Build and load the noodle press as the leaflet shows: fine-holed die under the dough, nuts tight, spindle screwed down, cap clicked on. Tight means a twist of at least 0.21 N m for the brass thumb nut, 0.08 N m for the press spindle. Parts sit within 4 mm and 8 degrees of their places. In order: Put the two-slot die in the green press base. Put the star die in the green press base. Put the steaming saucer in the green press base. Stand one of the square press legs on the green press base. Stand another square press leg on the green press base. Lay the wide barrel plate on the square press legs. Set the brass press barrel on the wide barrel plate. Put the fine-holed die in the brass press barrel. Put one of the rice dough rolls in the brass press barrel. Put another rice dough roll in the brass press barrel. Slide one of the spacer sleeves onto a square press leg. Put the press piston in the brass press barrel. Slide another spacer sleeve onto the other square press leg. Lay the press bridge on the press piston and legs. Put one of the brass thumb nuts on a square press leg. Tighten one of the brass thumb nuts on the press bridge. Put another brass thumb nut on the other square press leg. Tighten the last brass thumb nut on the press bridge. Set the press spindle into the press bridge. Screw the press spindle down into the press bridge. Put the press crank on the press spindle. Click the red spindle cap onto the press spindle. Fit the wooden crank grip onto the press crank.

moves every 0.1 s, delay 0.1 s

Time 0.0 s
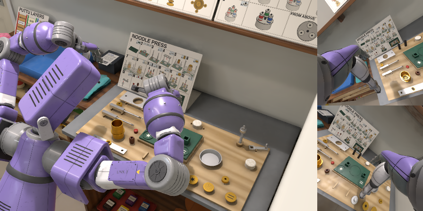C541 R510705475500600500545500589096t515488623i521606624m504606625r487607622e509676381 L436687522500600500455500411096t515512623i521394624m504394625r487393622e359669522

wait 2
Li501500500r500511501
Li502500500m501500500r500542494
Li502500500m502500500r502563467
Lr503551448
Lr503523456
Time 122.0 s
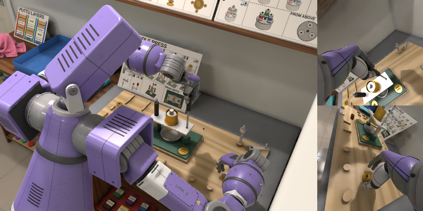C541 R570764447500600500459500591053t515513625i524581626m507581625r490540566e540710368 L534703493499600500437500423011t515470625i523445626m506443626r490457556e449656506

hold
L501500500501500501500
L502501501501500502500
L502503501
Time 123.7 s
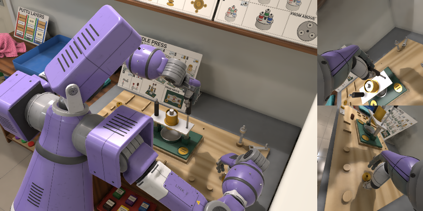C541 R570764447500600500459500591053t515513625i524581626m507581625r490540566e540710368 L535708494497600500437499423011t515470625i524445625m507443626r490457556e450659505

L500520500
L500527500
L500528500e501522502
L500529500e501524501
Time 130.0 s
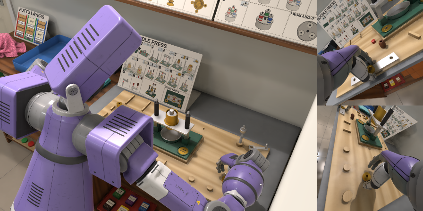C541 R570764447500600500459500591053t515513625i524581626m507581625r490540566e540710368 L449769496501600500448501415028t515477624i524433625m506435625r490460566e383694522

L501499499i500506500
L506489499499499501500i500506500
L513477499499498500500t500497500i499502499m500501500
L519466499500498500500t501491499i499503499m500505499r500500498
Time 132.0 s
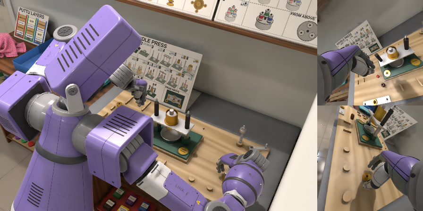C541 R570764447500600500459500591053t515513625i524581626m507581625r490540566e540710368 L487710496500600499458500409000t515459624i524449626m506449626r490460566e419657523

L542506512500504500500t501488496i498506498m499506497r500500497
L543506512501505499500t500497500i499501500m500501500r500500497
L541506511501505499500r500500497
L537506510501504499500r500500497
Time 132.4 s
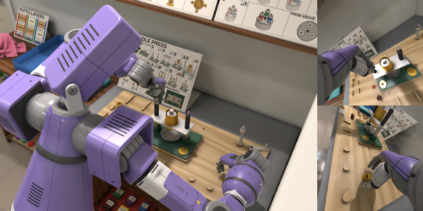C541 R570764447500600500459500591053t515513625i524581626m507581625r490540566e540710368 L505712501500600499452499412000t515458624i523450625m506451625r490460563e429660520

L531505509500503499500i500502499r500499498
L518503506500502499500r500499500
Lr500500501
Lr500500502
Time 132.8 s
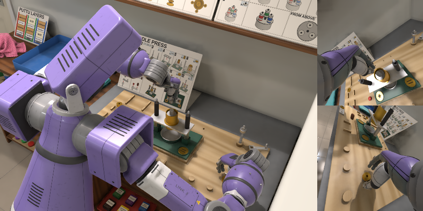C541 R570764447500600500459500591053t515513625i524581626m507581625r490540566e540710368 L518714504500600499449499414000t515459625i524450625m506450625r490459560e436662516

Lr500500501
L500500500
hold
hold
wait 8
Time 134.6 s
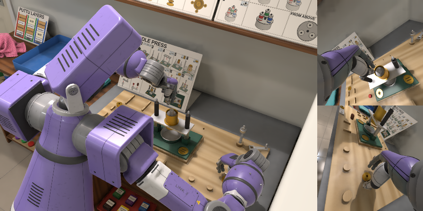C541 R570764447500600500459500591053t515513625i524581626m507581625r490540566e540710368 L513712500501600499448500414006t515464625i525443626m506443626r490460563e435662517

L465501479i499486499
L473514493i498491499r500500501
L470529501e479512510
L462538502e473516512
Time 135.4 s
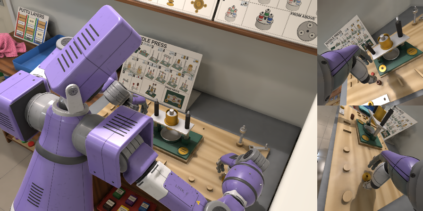C541 R570764447500600500459500591053t515513625i524581626m507581625r490540566e540710368 L481732495501600500448501415048t515485624i523422625m506422625r490460566e416671525

L454544502e462523502
L454544502e460524500
L455543501e459524498
L458539501e460520495
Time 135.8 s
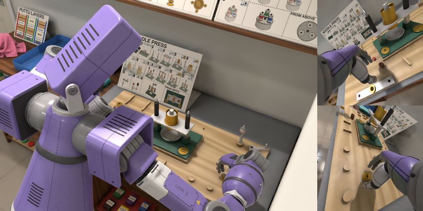C541 R570764447500600500459500591053t515513625i524581626m507581625r490540566e540710368 L462751496500600500447500415048t515485624i523422626m506422625r490460566e400681526

L467531501e468514494
L477522501e478510495
L488512501
hold
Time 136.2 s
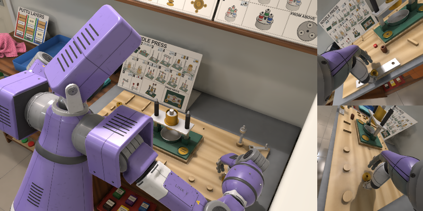C541 R570764447500600500459500591053t515513625i524581626m507581625r490540566e540710368 L449762496500600500447500415048t515485624i523422626m506422625r490460566e386688524

hold
hold
L500503499501501499500t500497500i500503500m500503500
L500506499t500495500i500505500m500505500e496510496
L499511499501501499500t500495500e493516494
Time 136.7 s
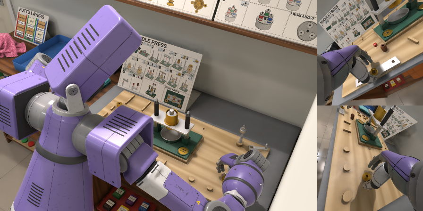C541 R570764447500600500459500591053t515513625i524581626m507581625r490540566e540710368 L449764496501600501447501415045t515483624i523423626m506423625r490460566e385689524

L499513500t500496500m500501500e495514495
L499512500501500500500t500499500m500501500e499510497
L500508500t500497500i500503500m500502500e501505498
L501505499t499500500i500501500m500501500
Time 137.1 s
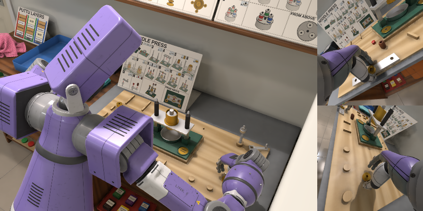C541 R570764447500600500459500591053t515513625i524581626m507581625r490540566e540710368 L448768496501600502446502416038t515479624i523427625m506426625r490460566e383694522

Lt500501500
Lt500501500i500499500
hold
Lt500497500i500503500m500502500
Lt500495500i500505500m500505500
Lt500495500i500505500
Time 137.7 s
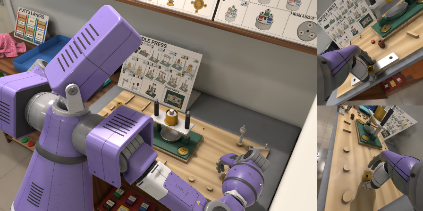C541 R570764447500600500459500591053t515513625i524581626m507581625r490540566e540710368 L449769496501600502446502416036t515479624i523428626m506427625r490460566e383695522

Lt500495500i500506500m500505500
Lt500501500i500506500m500505500
Lt500501500i500506500m500505500
Lt500499500i500502500m499500500
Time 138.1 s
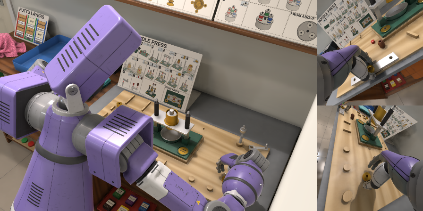C541 R570764447500600500459500591053t515513625i524581626m507581625r490540566e540710368 L449769496501600502446503416026t515475625i524434626m506434625r490460566e383695522

Lt501489498i500503499m500501499r500500499
L499500500t502482496i499505498m500505498r500500497
Lt502478494i499509497m500508497
Lt502481495r500500497
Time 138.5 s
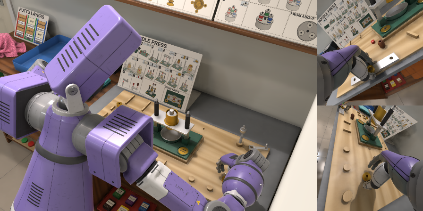C541 R570764447500600500459500591053t515513625i524581626m507581625r490540566e540710368 L449769496501600502447502416024t515474624i524435626m506435625r490460565e383695522

Lt502481495i498511497m499509497r500500497
hold
Lr500500497
hold
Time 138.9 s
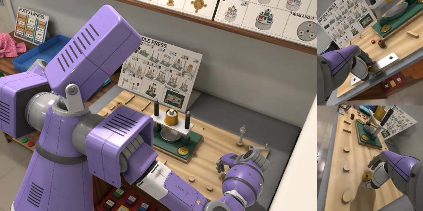C541 R570764447500600500459500591053t515513625i524581626m507581625r490540566e540710368 L449769496501600502446503416023t515473625i523436626m506435625r490460561e383695522

L501498500t502480494r500499497
L507488500
L514475501
L519467501500499500500r500499499e517484507
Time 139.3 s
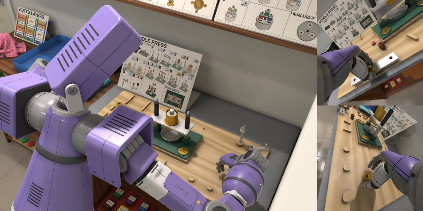C541 R570764447500600500459500591053t515513625i524581626m507581625r490540566e540710368 L450766496501600502447503416023t515473624i523436626m506435625r490459557e384694522

L522462501499499500500e521480508
L522462502499499500500e522479507
L522462502r500499499e521480506
L522461501500499500500e521478505
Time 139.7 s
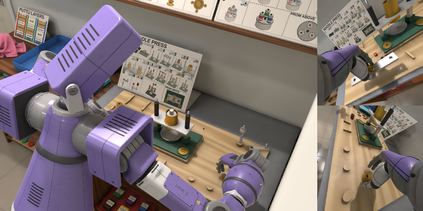C541 R570764447500600500459500591053t515513625i524581626m507581625r490540566e540710368 L459751496501600501448502415023t515473624i523436626m506435625r490458557e391687525

L521461500e521477503
L521461501499499501500
L522461501499499501500
L522461501
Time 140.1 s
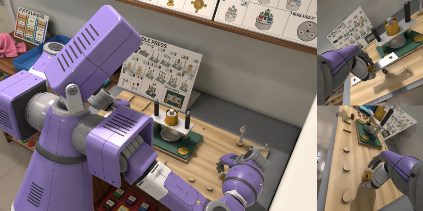C541 R570764447500600500459500591053t515513625i524581626m507581625r490540566e540710368 L468734497500600500449501414023t515473624i523436626m506435625r490457556e400677527

L522462501500498500500e520476499
L521461499499497500500e521474497
L521461497499495500500e522474496
L524466496500494499500e526470493
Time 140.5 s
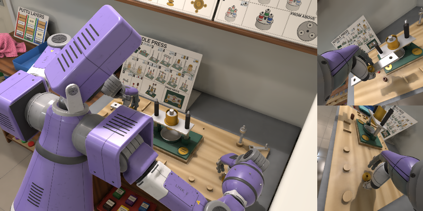C541 R570764447500600500459500591053t515513625i524581626m507581625r490540566e540710368 L477719496500600500452500412023t515473624i523436626m506435625r490457556e408668526

L529474498501495499500e529472490
L535487503e527484491
L540498508501502500500e525497492
L541505511501504500500t501481494e523503493
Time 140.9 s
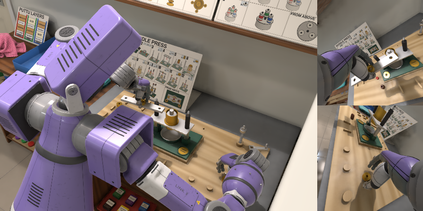C541 R570764447500600500459500591053t515513625i524581626m507581625r490540566e540710368 L490710496500600500457500410023t515473624i523436626m506435625r490457556e420658523

L543506512501505499500e522504493
L543505512501505499500
L542505512501504499500e523511491
L537504510501504499500e520512492
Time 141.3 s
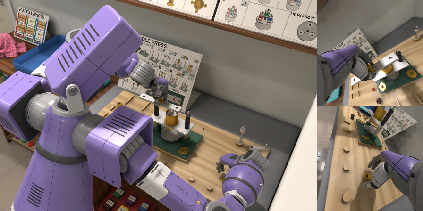C541 R570764447500600500459500591053t515513625i524581626m507581625r490540566e540710368 L508712501500600501451501413023t515473624i523436626m506435625r490457556e429659519

L530504509501503499500e517509492
L518503505501502499500e510505495
L507500502e503501498
Le499501501
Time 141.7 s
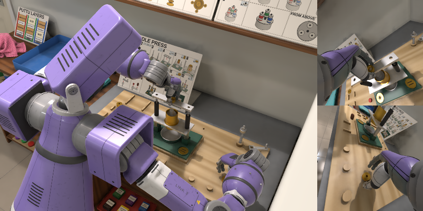C541 R570764447500600500459500591053t515513625i524581626m507581625r490540566e540710368 L518713503501600502448502415023t515473624i523436626m506435625r490457556e437662516

hold
hold
hold
L500501499501500500500
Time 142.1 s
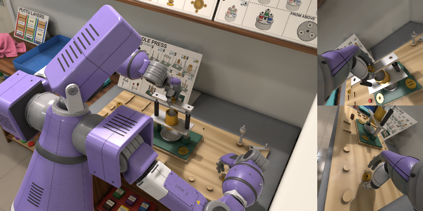C541 R570764447500600500459500591053t515513625i524581626m507581625r490540566e540710368 L518713504501600502448503415023t515473624i523436626m506435625r490457556e437663516

L500502499502499499500
L500503499
L500504499500500500500
L500505499
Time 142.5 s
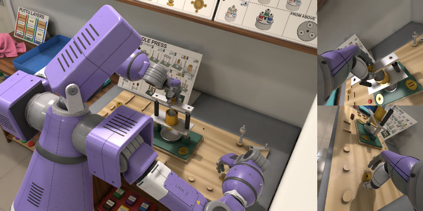C541 R570764447500600500459500591053t515513625i524581626m507581625r490540566e540710368 L518714503502600504449505414023t515473624i523436626m506435625r490457556e437663516

L500505500
L500505500
L500505500
L500505500
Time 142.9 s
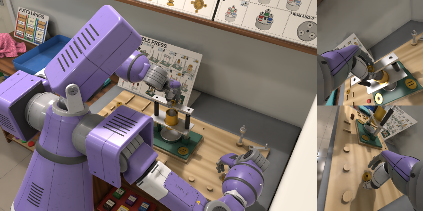C541 R570764447500600500459500591053t515513625i524581626m507581625r490540566e540710368 L518717503502600503448504414023t515473624i523436626m506435625r490457556e437664516

L500505500
L500505500
L500506500
L500505500
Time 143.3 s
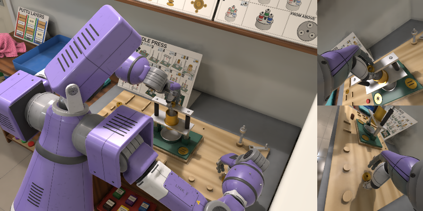C541 R570764447500600500459500591053t515513625i524581626m507581625r490540566e540710368 L518719503502600504448504414023t515473624i523436626m506435625r490457556e437666516

L500505500
L500503500
L500502500
hold
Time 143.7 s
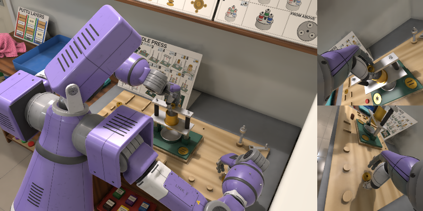C541 R570764447500600500459500591053t515513625i524581626m507581625r490540566e540710368 L518721503502600503448504414023t515473624i523436626m506435625r490457556e437667516

hold
hold
R500502500t500506500i500495500m500495500 Lt501490498i500506498m500505498
R500505501 Lt501500500i500501500m500501500
R500509501i500495500m500495500 Lt500501500i500499500m500499500
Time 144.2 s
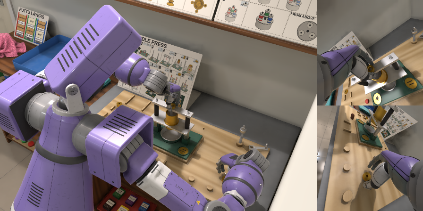C541 R570765447500600500459500591047t515516625i524578626m507578625r490540566e540710368 L518721503502600503448504415023t515474625i524436626m506435625r490457556e437667516

R500511501t500505500i500494500m500495500 L500499500t500501500i499498500m500498500
R500510500t500505500i500494500m500495500 L500493500t500501500i500497500m500497500
R500507500t500505500i500494500m500495500 L498485500t500502500i500497500m500497500
R500504500t500506500i500494500m500495500 L493482505t500507500i500491500m500492500r500501504e493487503
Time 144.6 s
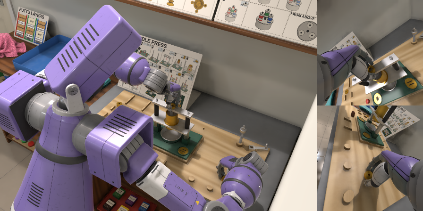C541 R570768447500600500459500591034t515522625i524571626m507572625r490540566e540712369 L518719503502600504448504415028t515476625i523433626m506432625r490457556e437667516

Rt500506500i500494500m500495500 L486485513500499500500t500512500i500487500m500488500r500501505
R500500500t500506500i500494500m500495500 L474492525500497500500m500489500r500501505
Rt500507500i500493500m500494500 L463498535500496501500t500506500r500501505
Rt500504499i499497499m500498499 L457504540499495501500r500501505e454501517
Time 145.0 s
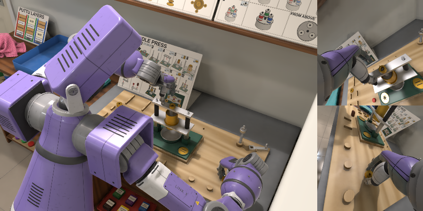C541 R570769447500600500459500591025t515526625i524565626m507567626r490540566e539712369 L510714511502600504450504413052t515487625i523420626m506420626r490459561e430663519

Rt501509497i499496498m500497498r500500499 L455507541499493500500e452501514
Rt501514496i499495498m499496498r500500497 L456510540499493500500m501500500
R500498500i499494498m499495498 L456514541499492501500
R500491500500499500500r500500497 L456518541499492501500
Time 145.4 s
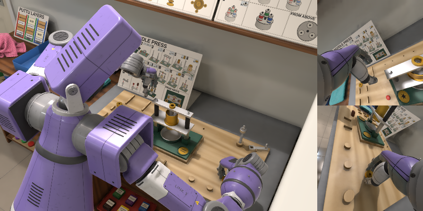C541 R570769447500600500459500591023t515527625i524565626m506566625r490541564e539712369 L492718528501600503459503409054t515488625i523419626m506419626r490459565e411664526

R499480501r500500497 L458520539500492500500e459509502
R496464505500498500500 L459524538500492500500e462509500
R492451510500497500500r500500497 L460527537499491500500e466511498
R486444518500495500500 L462531535499492501500e470514496
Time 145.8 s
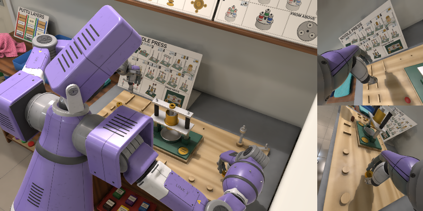C541 R569758449500600500457500590023t514528625i524564625m506566625r490541561e541709368 L474727544501600502470502405054t515488625i523419626m507419626r490459566e393669527

R480444524500494500500r500501497 L463536534499492501500e474516495
R476449529500493500500 L468542530500493500500e481518496
R473452533500493501500 L472548526500493500500e487520497
R470455537500492501500r500501498 L479551519500494500500e495522497
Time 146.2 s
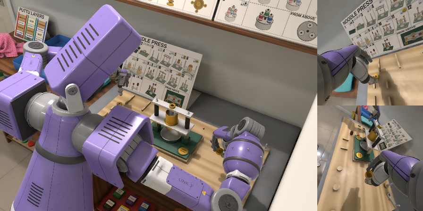C541 R561736459501600500449500586023t514528625i524564625m506566625r490541557e546702373 L460743558500600500480500402054t515488625i523419626m507419626r490459566e382675525

R468458540500492500500 L486549513500495500500e501521497
R466463542500493500500 L493542507e505518498
R464467544501493501500 L497530503
R464472544501494501500 L499515501501499499500
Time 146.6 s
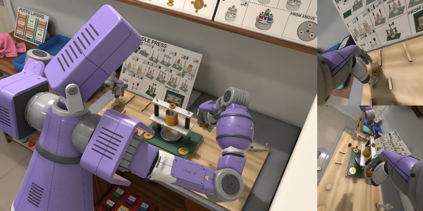C541 R547719476500600499440501580023t514528625i524564625m506566625r490542556e551703392 L455761563500600500486500401054t515488625i523419626m507419626r490459566e382684524

R465478543501495500500
R473492532
R482502520501498500500
R491505510
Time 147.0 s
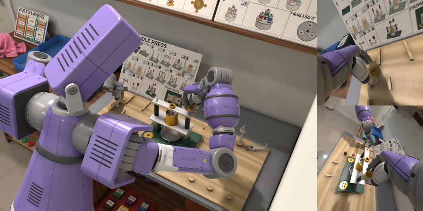C541 R535713492500600500435501576023t514528625i524564625m506566625r490542556e550702412 L455764563501600500487500401054t515488625i523419626m507419626r490459566e382686524

hold
hold
hold
R501500499
R501501499499501500500
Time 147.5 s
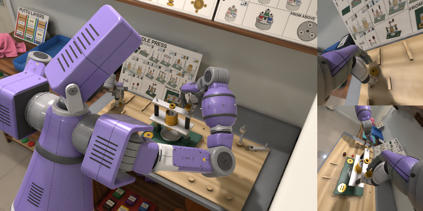C541 R533714493500600500435500576023t514528625i524564625m506566625r490542556e549703415 L455764563501600500487501401054t515488625i523419626m507419626r490459566e382686524

R501502499
R501504500
R500505500
R500505500
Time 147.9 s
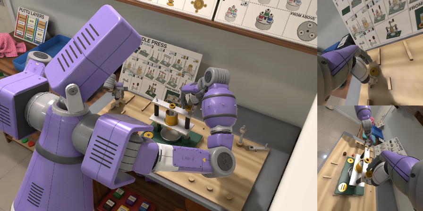C541 R534715493500600499435500576023t514528625i524564625m506566625r490542556e549704414 L455764563501600500487500401054t515488625i523419626m507419626r490459566e382686524

R500505500
R500506500
R500505500
R500503500
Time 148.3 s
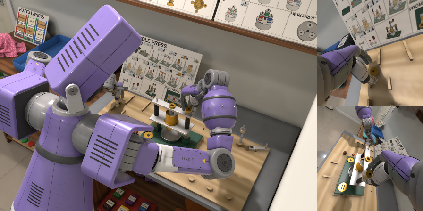C541 R534717493500600500435500576023t514528625i524564625m506566625r490542556e548705413 L455764563501600500487500401054t515488625i523419626m507419626r490459566e382686524

R500501500
hold
hold
R500500500500509500500t502515496i498492498m500493498r500501500
R500500500500520500500t502516495i498491497m500493497
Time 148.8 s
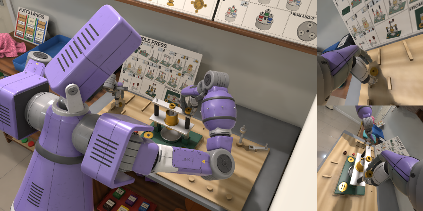C541 R534718493500600500435500576023t514528625i524564625m506566625r490542556e548705413 L455764563501600500487500401054t515488625i523419626m507419626r490459566e382686524

R501501500500535500500
R501501501500547500500
R500500501500553500500
R500500501500556500500
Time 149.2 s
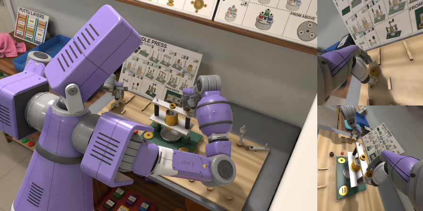C541 R534718493500600499475501597022t514528624i524564625m506566625r490543556e549706408 L455764563501600500487500401054t515488625i523419626m507419626r490459566e382686524

R500500500500555500500e492510519
R500500500500554500500
R500500501500546500500e495497528
R500500501500539499500e502483524
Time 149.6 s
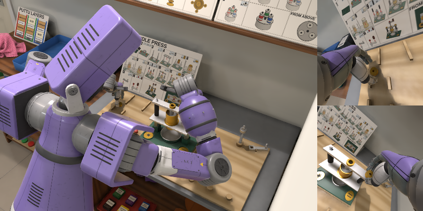C541 R534718493499600500552501586022t514528624i524564625m506566625r490543556e546710414 L455764563500600500487500401054t515488625i523419626m507419626r490459566e382686524

R500500501499535499500e511466520
R499500501499534500500e517445518
R501500500500534500500e517431517
R501500499500535500500e509431520
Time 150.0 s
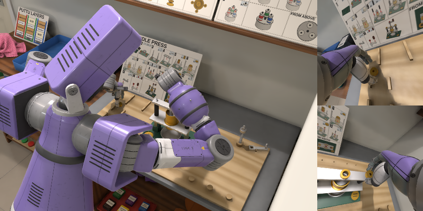C541 R533718494500600500588500548022t513528624i524564625m506566625r490543556e549696422 L455764563500600500487500401054t515488625i523419626m507419626r490459566e382686524

R501501499499540501500t505516496i499492498e498435527
R501500499499548501500e488438532
R501500499500553500500e480449535
R501500500500556499500e477462533
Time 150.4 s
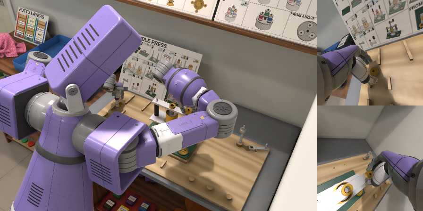C541 R534718493499600500600501492022t514528624i524564625m506566625r490543556e550669433 L455764563500600500487500401054t515488625i523419626m507419626r490459566e382686524

R501500500499549499500e480476525
R500500500499539500500e485488518
R500500499500524500500
R500500499500510500500e497498503
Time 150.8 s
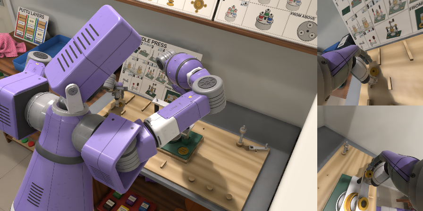C541 R534718493500600500571500430022t515528624i524564625m506566625r490543556e542658444 L455764563501600500487501401054t515488625i523419626m507419626r490459566e382686524

hold
hold
hold
hold
